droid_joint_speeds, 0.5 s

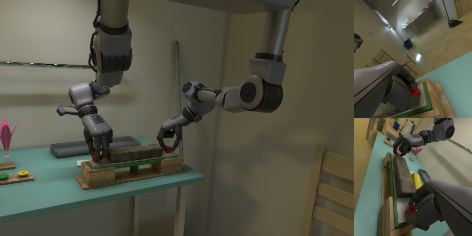R joints -6 -7 95 26 -63 -61, 413 -141 92, 9 2 -100, 62 78 7, 17, tips 15 31 124, 22 64 125, 5 63 125, -11 40 64, -27 38 57. L joints 33 -11 37 8 -108 -158, 416 141 92, -5 -6 -100, 97 23 -7, 17, tips 15 -31 124, 22 -64 125, 5 -62 125, -11 -40 63, -27 -38 57. Torso joints 631. Base. Camera -504 426 431, 82 -53 -20, -53 -84 7

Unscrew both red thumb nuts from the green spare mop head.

[0.71, 0.09, -0.82, 0.23, -1.19, -1.65, 0.98, 0.002, 0.019, -0.017, -0.002, -0.012, -0.007, 0.000, -0.013, -0.008, 0.000, 0.003, -0.009, 0.000, 0.001, -0.005, -0.71, 0.29, 1.29, 0.96, 0.46, 1.78, 0.98, 0.000, 0.007, 0.005, 0.000, -0.001, 0.002, 0.000, -0.001, 0.002, 0.000, -0.002, -0.009, 0.000, -0.002, -0.005, 0.000, 0.000, 0.000, 0.000]
